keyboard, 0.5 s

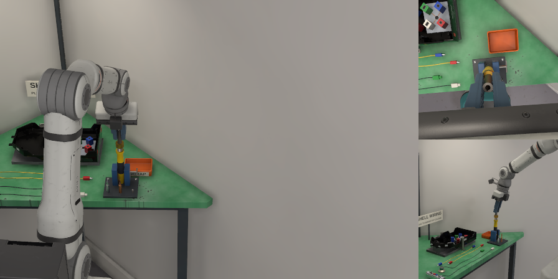R -214 1220 1565, 0 97 25, 100 0 1, 12. Camera 1409, 2 62 79, 100 -3 0

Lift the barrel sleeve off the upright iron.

> r34 s1 x12
